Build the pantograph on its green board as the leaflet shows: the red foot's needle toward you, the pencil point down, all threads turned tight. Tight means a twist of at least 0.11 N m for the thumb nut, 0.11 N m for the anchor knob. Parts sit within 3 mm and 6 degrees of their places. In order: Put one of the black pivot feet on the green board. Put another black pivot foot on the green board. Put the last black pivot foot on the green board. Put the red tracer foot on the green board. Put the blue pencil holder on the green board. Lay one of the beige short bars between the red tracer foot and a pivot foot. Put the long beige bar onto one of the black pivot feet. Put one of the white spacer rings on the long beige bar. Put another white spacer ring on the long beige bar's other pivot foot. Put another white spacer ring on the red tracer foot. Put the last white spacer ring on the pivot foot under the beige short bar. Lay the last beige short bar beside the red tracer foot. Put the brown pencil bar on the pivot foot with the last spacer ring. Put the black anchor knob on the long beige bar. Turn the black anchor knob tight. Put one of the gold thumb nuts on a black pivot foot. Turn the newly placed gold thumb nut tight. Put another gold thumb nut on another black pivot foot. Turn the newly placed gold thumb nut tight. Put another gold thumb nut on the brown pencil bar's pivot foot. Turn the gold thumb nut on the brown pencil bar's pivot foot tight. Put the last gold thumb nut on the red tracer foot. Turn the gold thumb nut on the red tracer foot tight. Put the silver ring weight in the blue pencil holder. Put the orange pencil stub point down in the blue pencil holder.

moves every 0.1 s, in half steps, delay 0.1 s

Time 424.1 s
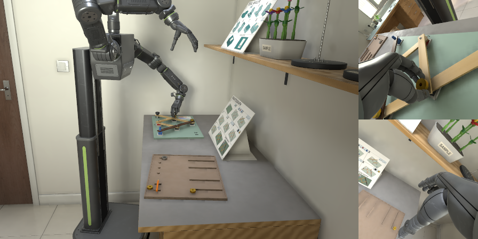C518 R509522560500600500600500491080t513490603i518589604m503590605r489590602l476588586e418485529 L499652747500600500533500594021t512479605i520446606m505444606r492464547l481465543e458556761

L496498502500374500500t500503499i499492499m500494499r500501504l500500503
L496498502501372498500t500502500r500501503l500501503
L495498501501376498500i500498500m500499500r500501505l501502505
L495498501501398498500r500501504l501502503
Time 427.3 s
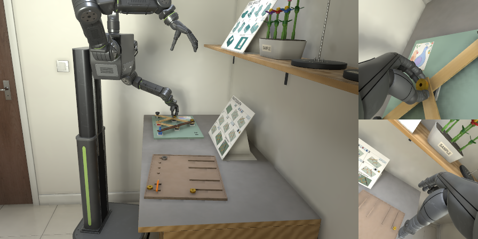C518 R509522560500600500600500491080t513490603i518589604m503590605r489590602l476588586e418485529 L499652747500600500445500416020t512480604i520448606m505446605r492466556l482467550e417584749

L496500500500544500500t501486497i499503498m500507498l501500498
L497500501500570500500i499505498r500500497l501500498
L497500501500588500500t500489497l501499498e506418569
L497500501500598500500t500488496m499508497r500500498
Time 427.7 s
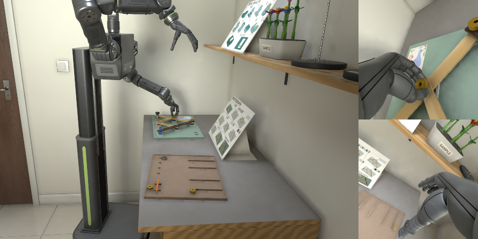C518 R509522559500600500600500491080t513490603i518589604m503590605r489590602l476588586e418485529 L498652746500600500428500430017t513477605i520447605m506446606r492466553l482467548e416579755

L498498503500602500500t500486496i499506498r500500498l500500498
L498498503498604499500t500484496i499507498m499509497r500500498l500500498
L498498503498604499500r500500498
L499500502500592500500r500500498l500500498
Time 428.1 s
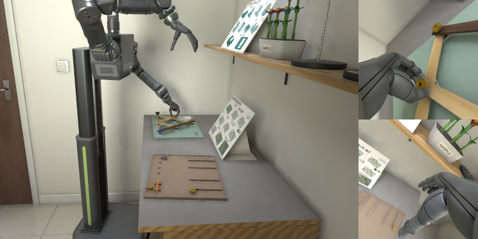C518 R509522560500600500600500491080t513490603i518589604m503590605r489590602l476588586e418485529 L498652746500600501401500485017t514477604i520447605m505447605r492466551l482467546e421562766

L499500502500578500500t499484495r500500498
L499500502500556500500m500508496r500499498l500499498
L500498504
L498498503500512500500
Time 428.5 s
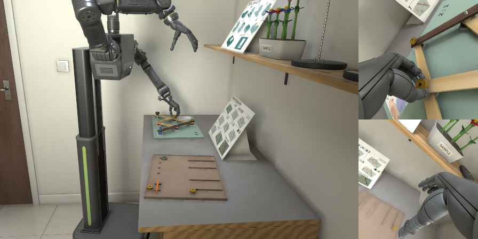C518 R509522560500600500600500491080t513490603i518589604m503590605r489590602l476588586e418485529 L498652746500600501406500535016t514477605i520448605m504448605r492466549l482466544e433551770

hold
Lt498484495r499499499l500499500
Lt498486496i500505498m500507497
Lt497489497i500504499m501506498
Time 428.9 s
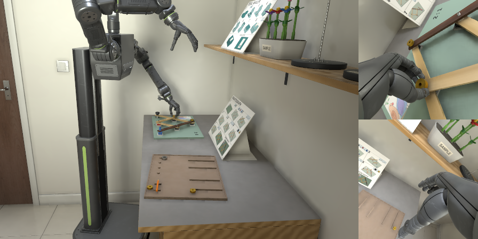C518 R509522560500600500600500491080t513490603i518589604m503590605r489590602l476588586e418485529 L498652747500600501408500539016t513477605i520448605m505447605r492465547l482465543e435549771

Lr500499499
L499500502t499494499i499502500m500504499r500499500
Lt501499500i499500500m499501500r500501500
L498498503500490500500t501500500i500499500m499500500r500501500
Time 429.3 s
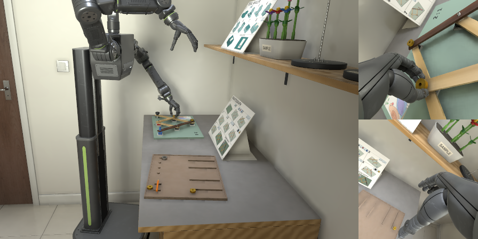C518 R509522560500600500600500491080t513490603i518589604m503590605r489590602l476588586e418485529 L498652747500600501408500539017t512477605i520448605m506446606r491464547l482464543e435549771

L498496503500470500500t500501500i500498500m499499500
L496496502500448500500t500501500i500498500m500498500e443536494
L497496501500416500500t500502499i500497499m500497499
L497496501499390497500t500505499i500494499m500494499r500500502l500501501
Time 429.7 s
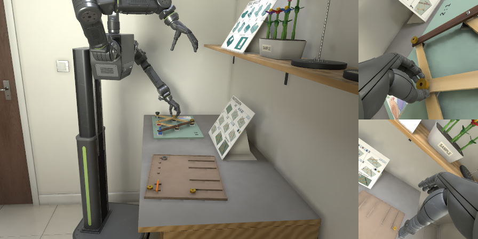C518 R509522560500600500600500491080t513490603i518589604m503590605r489590602l476588586e418485529 L498652747499600500403499525021t513479605i520445605m505445606r492465547l482464543e430552770

L497496501501372498500t500504500i500494500r500501503l501503503e414620437
L497498501501368498500m500496500r500501506l500501503
L500500496501374498500l500501504e471626408
L501502494501390498500m501499500
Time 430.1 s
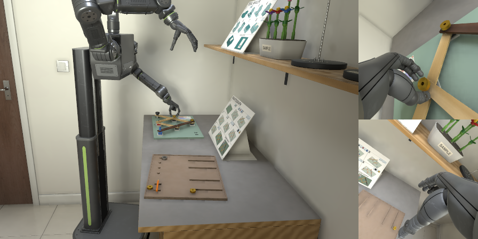C518 R509522560500600500600500491080t513490603i518589604m503590605r489590602l476588586e418485529 L498652747500600500411500455031t513483605i520439605m505439605r492466550l482467545e416570761

L501502494500426500500t500499500r500500502l501501503
L500500496500464500500r500500502
L499500497
Lr500500501l500500501
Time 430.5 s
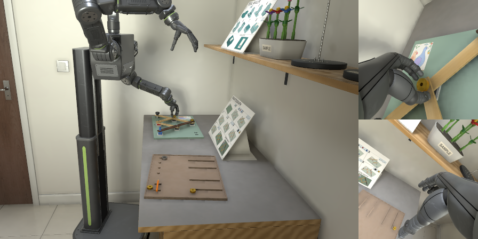C518 R509522559500600500600500491080t513490603i518589604m503590605r489590602l476588586e418485529 L498652747500600500445500417032t513483605i520439605m506438605r492466554l482467549e415585749

hold
Lt500496500i500502500m500502500
Lt500494500i500504500m500505500
Li500504500
